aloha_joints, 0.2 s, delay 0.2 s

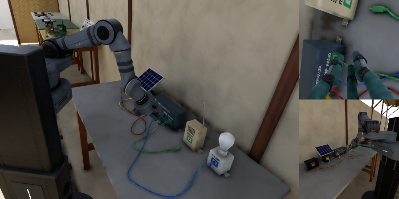R joints 2 101 60 104 107 34 44, 227 -515 89, 32 -53 -79, -94 -13 -30, 24. Torso joints 865. Base. Camera -638 -494 690, 87 6 -48, 10 -99 7
[0.039, 1.769, 1.046, 1.823, 1.866, 0.588, 0.761, 0.19, 0.865, 0.000, 0.000, 0.000]

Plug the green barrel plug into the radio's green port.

[0.262, 1.773, 1.122, 1.751, 1.690, 0.665, 0.766, 0.19, 0.864, 0.000, 0.000, 0.000]
